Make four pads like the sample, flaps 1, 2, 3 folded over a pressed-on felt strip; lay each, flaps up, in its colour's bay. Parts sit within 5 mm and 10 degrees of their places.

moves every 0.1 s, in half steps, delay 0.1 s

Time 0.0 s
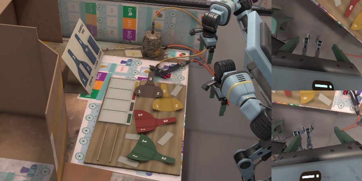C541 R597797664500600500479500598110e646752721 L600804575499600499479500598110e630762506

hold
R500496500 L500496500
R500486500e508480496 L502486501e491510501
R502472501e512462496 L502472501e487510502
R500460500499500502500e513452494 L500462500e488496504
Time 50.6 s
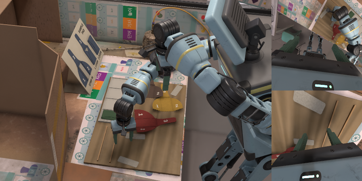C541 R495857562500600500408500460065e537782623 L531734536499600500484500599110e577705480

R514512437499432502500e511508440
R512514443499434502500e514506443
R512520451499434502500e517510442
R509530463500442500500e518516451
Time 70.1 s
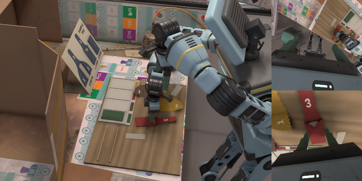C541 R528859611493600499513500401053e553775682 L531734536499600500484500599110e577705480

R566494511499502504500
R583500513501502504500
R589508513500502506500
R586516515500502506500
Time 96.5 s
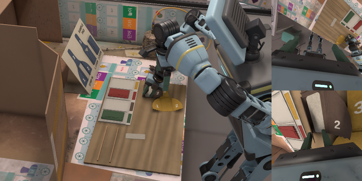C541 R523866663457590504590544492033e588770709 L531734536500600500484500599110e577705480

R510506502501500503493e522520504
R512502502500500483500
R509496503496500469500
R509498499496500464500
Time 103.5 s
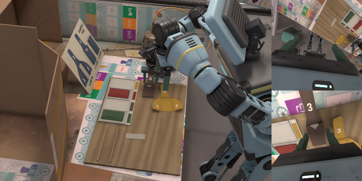C541 R530860684500600500600500492057e592766710 L531734536499600500484500599110e577705480

R505510596502502501500
R506528589502504501500
R505540568
R502542535
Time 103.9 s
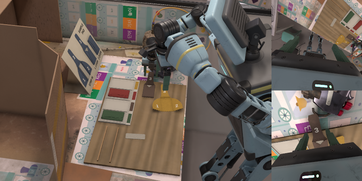C541 R531865703500600500599500489057e595765711 L531734536499600500484500599110e577705480

R500536511
R500522500
hold
hold
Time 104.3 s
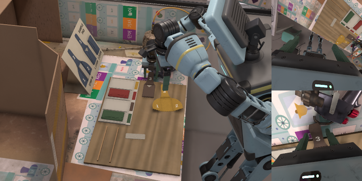C541 R531870705500600500599500489057e593768710 L531734536499600500484500599110e577705480

R500500500500500500481
hold
hold
hold
R501498498503500499500
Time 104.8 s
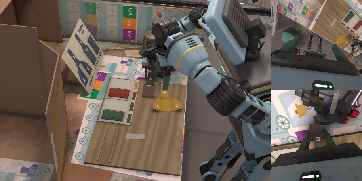C541 R531870705500600500599500489043e593768711 L531734536499600500484500599110e577705480

R501490498516500497500
R501484498529500496500
R501480496538500495500
R501478496538500495500
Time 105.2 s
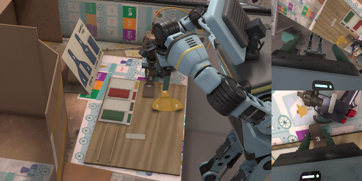C541 R531867705502599515599500489043e592768710 L531734536499600500484500599110e577705480

R499480496538500495500
R499480496538500495500e473516488
R499480491538498495500e467518486
R499480491541498494500
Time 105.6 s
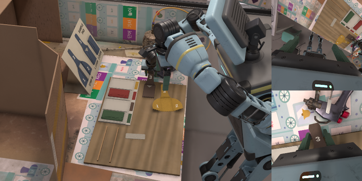C541 R531863704504592540599500489043e589770709 L531734536499600500484500599110e577705480

R500482489539500493500
R498482489538500495500
R500484487538500495500
R500486487536500494512
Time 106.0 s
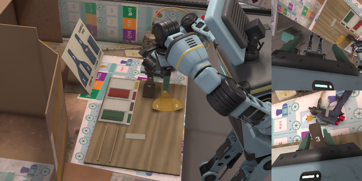C541 R530858701507573567599500490043e580778703 L531734536499600500484500599110e577705480

R499492491523500496500
hold
R502500501
R502500501500500500500
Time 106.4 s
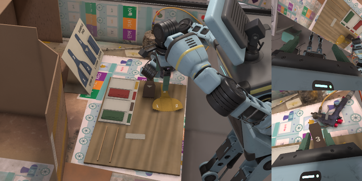C541 R530856700508563577599500489048e577780701 L531734536499600500484500599110e577705480

hold
R501500503497500501500
R502498513484500503500
R503496527469500504500
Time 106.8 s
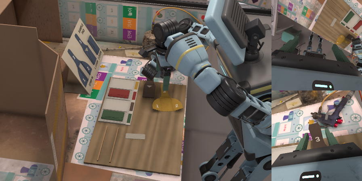C541 R530856700508564577599500490055e577780701 L531734536499600500484500599110e577705480

R504494529462500505500
R504494525460500505500
R501494520460500505500
R499496519462500505500
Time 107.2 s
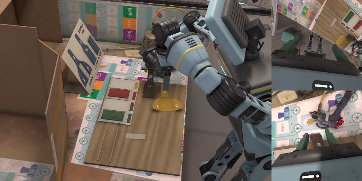C541 R531855706506584555599500490055e589769709 L531734536499600500484500599110e577705480

R499496515462500505500
R500496511460502505489
R500496506462502505500
R501498503462500505467
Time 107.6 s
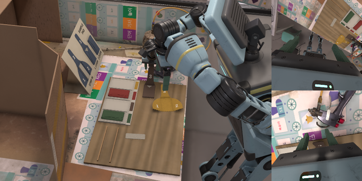C541 R531854709503596528599500489044e596762712 L531734536499600500484500599110e577705480

R501498498462500505500
R499498497464500506500
R499500497478500503500
R498500499
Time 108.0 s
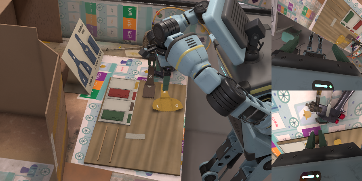C541 R531854709500600501599500489013e599760713 L531734536499600500484500599110e577705480

R499500497
hold
R501498496
R499484480
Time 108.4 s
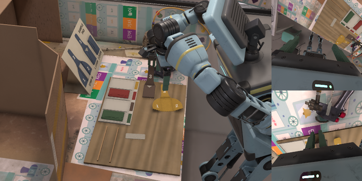C541 R531854708500600500599500489013e599760713 L531734536499600500484500599110e577705480

R497470463500498500500
R496464452500496500500
R497466450500496500500
R496476441
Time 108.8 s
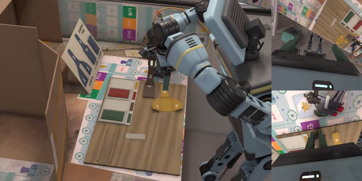C541 R531848700500600500600500491013e600758713 L531734536499600500484500599110e577705480

R496490430
R493504427498500499500
R493516431
R496530437
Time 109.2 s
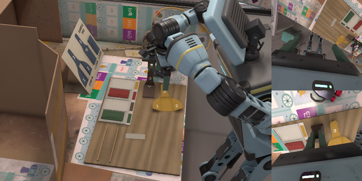C541 R529846686500600500600500492013e596761712 L531734536499600500484500599110e577705480

R496542441
R495550449
R498554459e469526486
R498554470
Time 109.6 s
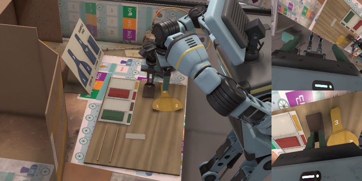C541 R529856673500600500600500492013e589768709 L531734536499600500484500599110e577705480

R497550480
R500546489
R499532496
R500508500
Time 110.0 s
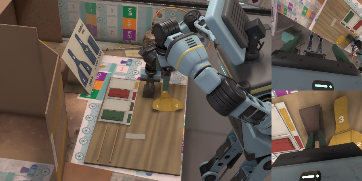C541 R528866670500600500600500492013e585773707 L531734536500600500484500599110e577705480

R501486504500500500510
R501484509
R500492511500500500540
R502496513500500500540
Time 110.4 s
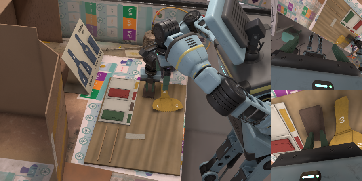C541 R528865671500600500600500492030e586771708 L531734536499600500484500599110e577705480

R502498513500500500540
R501500509500500500530
hold
hold
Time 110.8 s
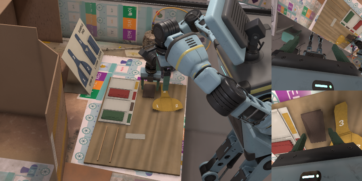C541 R529864673500600500600500492082e587771708 L531734536499600500484500599110e577705480

hold
R497510501
R496520501500502500500
R497524501
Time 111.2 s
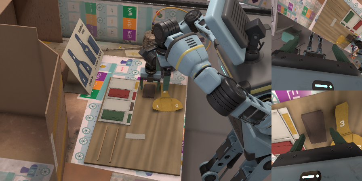C541 R528866673500600500600500491082e586772708 L531734536499600500484500599110e577705480

R498518499500502500474
hold
R500502500
hold
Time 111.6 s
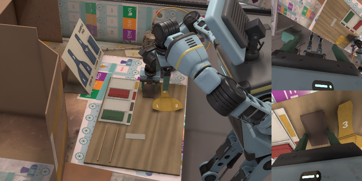C541 R528869673500600500600500490059e586773707 L531734536499600500484500599110e577705480

R500496500
R500478500
R496458499500496500500
R485452488500476500500
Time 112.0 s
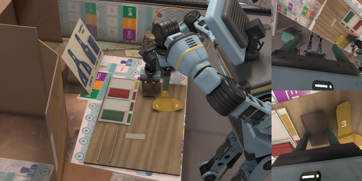C541 R528866673500600500600500490059e586772707 L531734536500600500484500599110e577705480

R471454474500452500500
R452466463500440500500
R440478455500436500500
R432488452500436500500e440522465
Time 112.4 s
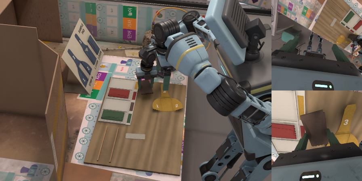C541 R518856666500600500595500532059e580773704 L531734536499600500484500599110e577705480

R431492449502436501500e438520460
R430496447501436503500e436522453
R430500447499436502500
R429504449500434500500
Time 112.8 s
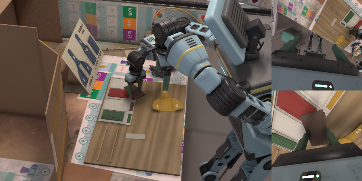C541 R503855654500600500569500573059e567778695 L531734536499600500484500599110e577705480

R432508452502434501500
R437512456501436503500
R448518462501440503500
R465522474499454502500
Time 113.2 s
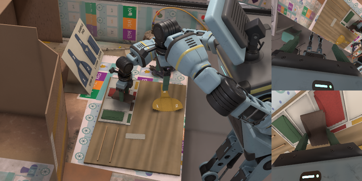C541 R490858644500600500528500596059e555782682 L531734536499600500484500599110e577705480

R481522487500468500500
R493514495500482500500
hold
hold
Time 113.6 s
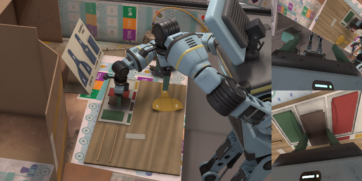C541 R488861642500600500512500599059e553784678 L531734536499600500484500599110e577705480

R484512503
R471524502
R477528500502498501500e482506472
R487522502e491504484
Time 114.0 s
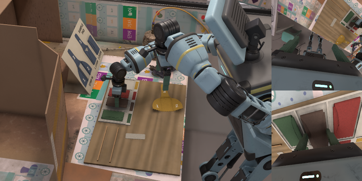C541 R484865642501600500512500599059e551786674 L531734536500600500484500599110e577705480

R495512502e498504493
hold
hold
hold
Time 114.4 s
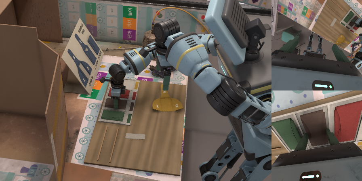C541 R483867643500600501512500599059e550786673 L531734536499600500484500599110e577705480

R501500498500500500510
R501500498500500500506
R500498500
R500488500
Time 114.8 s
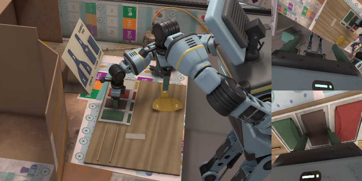C541 R483867642500600501512499599065e550786673 L531734536500600500484500599110e577705480

R499474497
R506466483
R516466463
R528470436498500499500 L500500500
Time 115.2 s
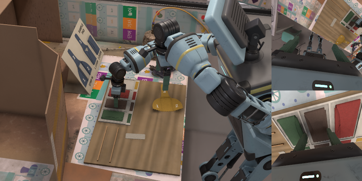C541 R484861640500600501512499599065e551784674 L531734536499600500484500599110e577705480

R539478412
R543486401e488500481
R544494397e483502470
R544498397
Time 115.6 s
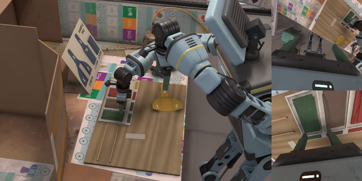C541 R493856618499600500512500599065e549784671 L531734536499600500484500599110e577705480

R546504398
R543508399
R542514403501500498500
R535520415e486516446
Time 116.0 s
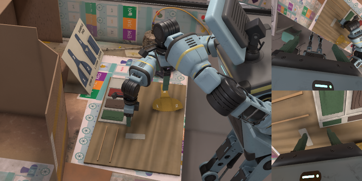C541 R502858599499600500512500599065e546787664 L531734536500600500484500599110e577705480

R531526428e488516451
R519536454
R510546478
R503540492
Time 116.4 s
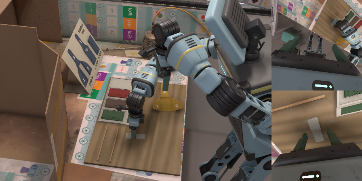C541 R508866585500600501512499599065e544792652 L531734536499600500484500599110e577705480

R501530498
R500516500
hold
hold
